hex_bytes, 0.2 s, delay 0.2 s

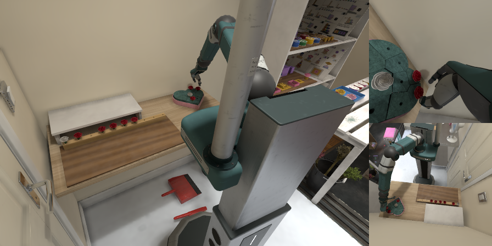R 121 620 1249, 27 95 17, -52 -1 86, 25, tips 15 19 124, 15 75 125, 6 43 74. Base. Camera 734, 3 61 79, 100 -6 0

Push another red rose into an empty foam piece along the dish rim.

A9376B71E7C07FD736BB8800800800800800800800800800800800800
